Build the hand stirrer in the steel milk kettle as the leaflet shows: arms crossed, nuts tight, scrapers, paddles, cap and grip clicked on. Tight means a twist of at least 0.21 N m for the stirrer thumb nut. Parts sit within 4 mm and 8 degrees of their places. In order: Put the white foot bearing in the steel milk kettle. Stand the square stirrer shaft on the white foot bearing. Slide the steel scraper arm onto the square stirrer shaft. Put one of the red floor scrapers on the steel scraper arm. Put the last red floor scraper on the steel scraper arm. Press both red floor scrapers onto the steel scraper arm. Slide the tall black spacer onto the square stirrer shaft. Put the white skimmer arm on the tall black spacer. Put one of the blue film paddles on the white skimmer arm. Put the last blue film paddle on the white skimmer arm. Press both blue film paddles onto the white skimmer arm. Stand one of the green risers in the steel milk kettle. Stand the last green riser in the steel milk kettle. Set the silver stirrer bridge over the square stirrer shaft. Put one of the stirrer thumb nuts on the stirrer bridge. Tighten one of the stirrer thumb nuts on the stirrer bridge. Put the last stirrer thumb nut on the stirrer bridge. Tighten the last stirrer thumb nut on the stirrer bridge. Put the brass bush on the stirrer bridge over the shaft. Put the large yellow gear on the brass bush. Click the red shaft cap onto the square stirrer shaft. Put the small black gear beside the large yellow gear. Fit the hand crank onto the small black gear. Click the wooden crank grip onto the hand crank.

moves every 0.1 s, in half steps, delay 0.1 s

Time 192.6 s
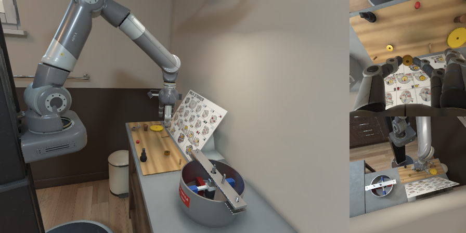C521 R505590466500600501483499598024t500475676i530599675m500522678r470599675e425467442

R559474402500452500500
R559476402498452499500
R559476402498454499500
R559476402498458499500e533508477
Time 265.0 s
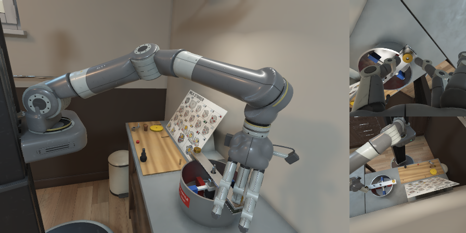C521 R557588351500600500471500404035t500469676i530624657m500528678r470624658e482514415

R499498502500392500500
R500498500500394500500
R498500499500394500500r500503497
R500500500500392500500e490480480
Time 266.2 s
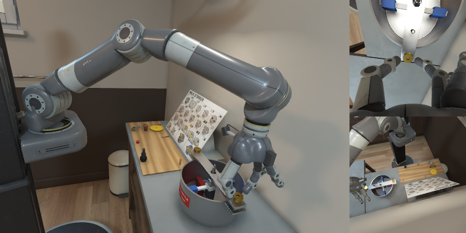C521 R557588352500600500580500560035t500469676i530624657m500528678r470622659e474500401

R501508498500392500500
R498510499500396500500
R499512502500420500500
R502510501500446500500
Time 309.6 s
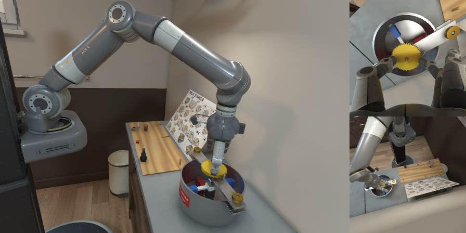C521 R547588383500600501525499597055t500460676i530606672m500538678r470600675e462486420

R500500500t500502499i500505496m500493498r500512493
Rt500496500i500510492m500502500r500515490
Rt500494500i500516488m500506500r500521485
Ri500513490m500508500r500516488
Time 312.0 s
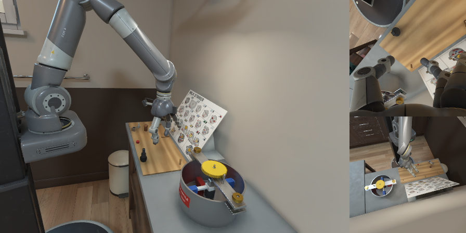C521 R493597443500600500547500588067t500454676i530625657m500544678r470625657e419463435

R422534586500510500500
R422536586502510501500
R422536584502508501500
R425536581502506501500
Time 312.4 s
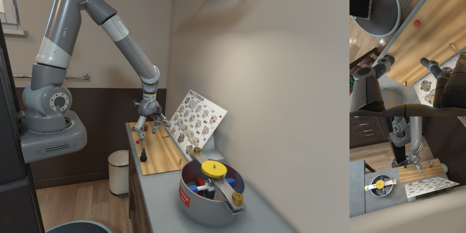C521 R478605460501600500553500585067t500454676i530625657m500544678r470625657e414463439

R432536573
R449536555
R471536531
R487528513
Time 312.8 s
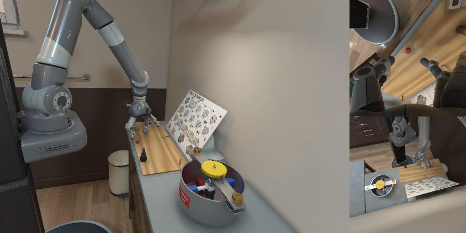C521 R465613474501600500554500584067t500454676i530625657m500544678r470625657e411465446

hold
hold
hold
R500500500
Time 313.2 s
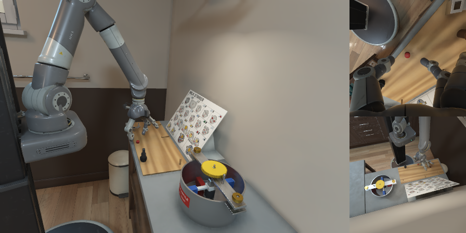C521 R465615475501600500554499584067t500454676i530625657m500544678r470625657e412466449

Rt500508500m500492500
Rt500512500m500488500
Rt500512500m500488500
Rt500512500m500488500
Rt500512500m500489500
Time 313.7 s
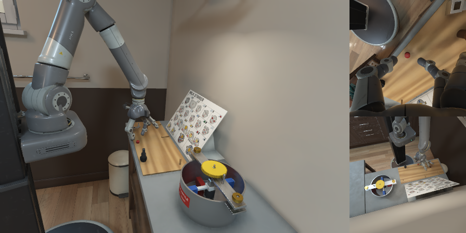C521 R464615475500600500554499584045t500464676i530625657m500533678r470625657e412466449

Rt500502500m500498500
Rt500505499i500498502m500493498r500496503
Rt500501500i500499500m500500501r500501500
Rt500504499i500499501m500495499r500499501
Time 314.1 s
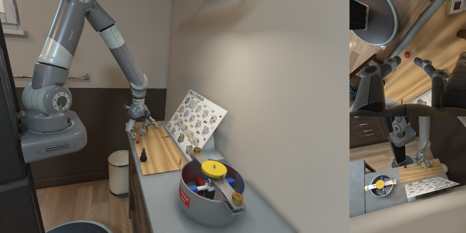C521 R465615475501600500554499584032t500471676i530625657m500526677r470624658e412466449

Rt500502500i500501499m500499501r500502498
Rm500497499r500501500
Rt500505499i500499500m500493498r500496504
Rt500499500i500502498m500499500r500501500
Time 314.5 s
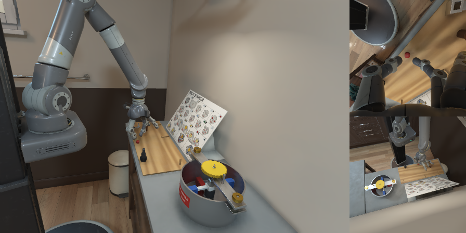C521 R465615475501600500554499584025t500474675i530622659m500522677r470624657e412466449

Rt500503499i500501499m500496499r500498502
R500510500t500500501i500505495m500503502r500502498
R500526500t500502500i500504496m500498500r500501499
R500534500t500505499i500500499m500493498r500498502
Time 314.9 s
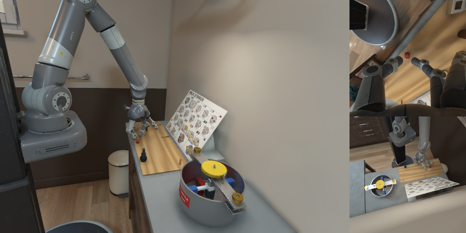C521 R465618475501600500554499584021t500476675i530620661m500520677r470622659e414467451

R500534500t500500501i500503497m500502501r500503497
R501524498500500500500i500506494
Ri500508493
hold
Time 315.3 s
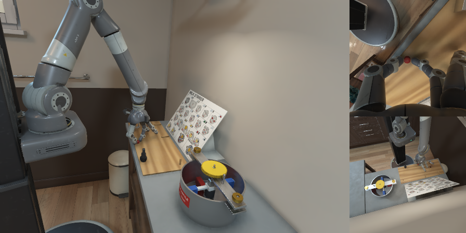C521 R465623475500600500554500584020t500477675i530619662m500521678r470622660e416470454

R500502500t500498500m500502500r500504496
Rm500502500
Rt500504500m500495500r500503497
Rm500496500
Rm500495500
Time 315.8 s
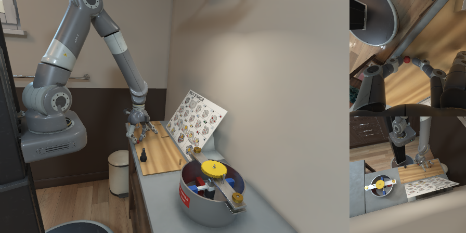C521 R465623475500600500554500584019t500477675i530622660m500520678r470621660e416470454

Rt500504500m500495500
Rt500504500m500499500
Rt500503499i500502498m500496498r500503497
Rt500506498i500499501m500490496r500499500
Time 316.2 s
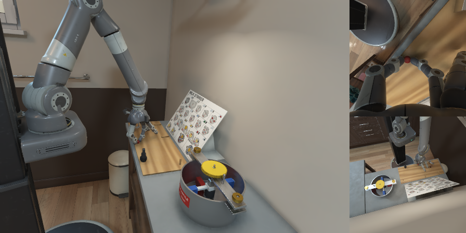C521 R464623475500600500554500584015t500479676i530622660m500517678r470621661e416470454

Rt500509496i500495504m500485494r500496504
Ri500492506m500487495r500494505
R500502500500500500500t500510496i500491506m500487495r500494504
R500502500t500509497i500492506r500494504
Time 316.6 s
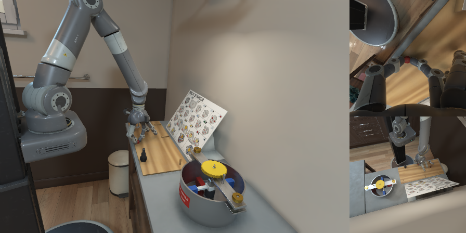C521 R464623475500600500554500584012t500480675i530613666m500516677r470614666e416470454

Ri500492505r500495504
Ri500492505r500493504
R500490500
R503470499i500494503
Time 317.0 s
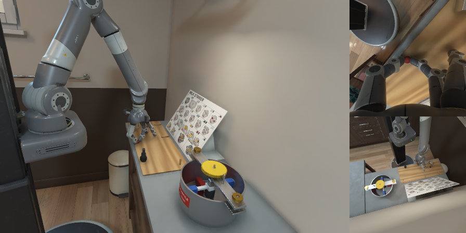C521 R465622475500600500554500584012t500480675i530604672m500515677r470605672e416469454

R514456483i500495503r500495503e480482470
R533454462i500495502r500494503
R555458442
R568458425i500497501
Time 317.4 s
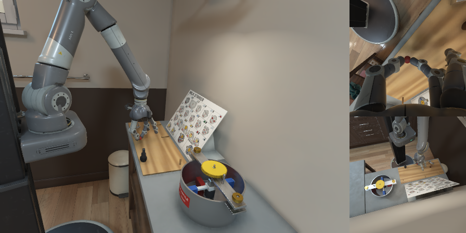C521 R471612468500600500554500584012t500480675i530598675m500515677r470599675e414466446

R575458417i500496501r500497501
R577460418497500501500
R578462416i500498501r500497501
R578464416
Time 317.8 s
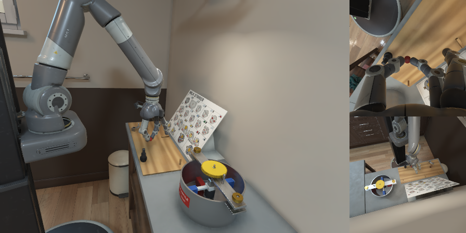C521 R488603449499600500554500584012t500480675i530594676m500515677r470595676e419464438

R578464414497500501500e532508493
R578464414e534510498
R578464416
R578462414496500499500
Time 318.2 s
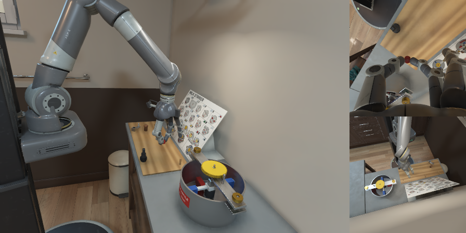C521 R505595430499600499554502584012t500480675i530595676m500515677r470595676e427466436

R578462414
R578464416497500501500
R578464416
R578464416498500499500
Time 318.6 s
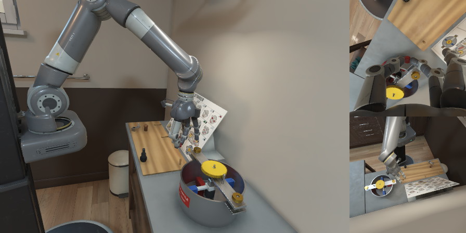C521 R522587411498600498554503584012t500480675i530595676m500515677r470595676e439471433

R577464413e561532486
R578466414498498499500
R575470419
R569474424
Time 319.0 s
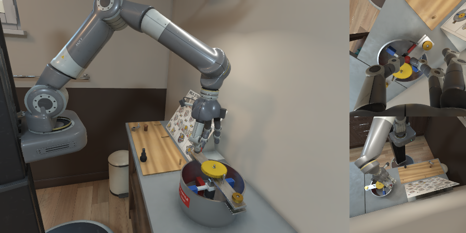C521 R539579392497600497553504585012t500480675i530595676m500515677r470595676e453479428

R553488440
R533510464
R515518486
hold
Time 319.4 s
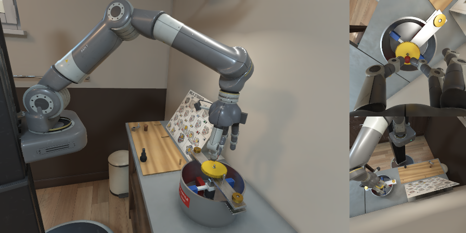C521 R547580383497600497553504585012t500480675i530595676m500515677r470595676e461485423

hold
R498498499
hold
R500506500
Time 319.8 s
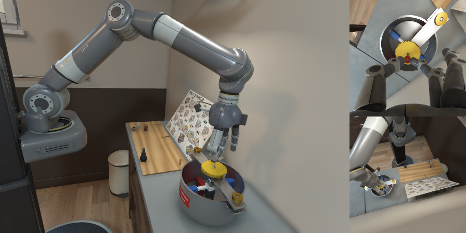C521 R547580382498600497553504585012t500480675i530595676m500515677r470595676e461484423

R500516500499502502500
R500522500
R500520500501500503500
R500518500
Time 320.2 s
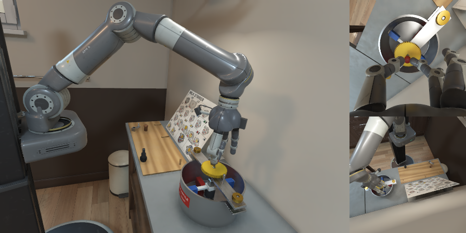C521 R547584382496600497553505584012t500480675i530595676m500515677r470595676e463486423

R500516500
R499512502
hold
R500500500
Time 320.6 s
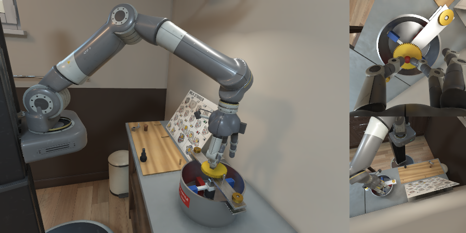C521 R547586383496600497553505584012t500480675i530595676m500515677r470595676e463487423

hold
hold
R500504500
R500510500
R500512500
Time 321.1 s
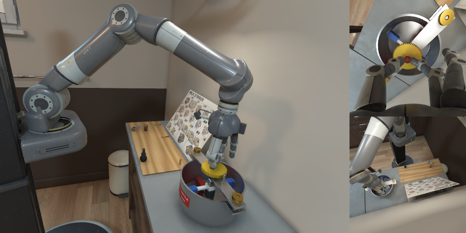C521 R547587382496600497553505584012t500480675i530595676m500515677r470595676e464487423

R500512500
R499512502
hold
R500510500
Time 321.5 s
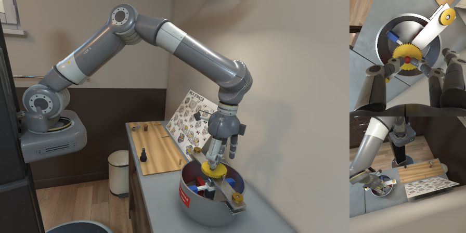C521 R547587382497600497553504584012t500480675i530595676m500515677r470595676e464487423

hold
Rt500507498m500491497
R500506500t500502499m500497499
R500504500t500499500m500501500
R500504500t500498500m500502500
R500500500t500497500m500503500
R499482502t500496500m500504500
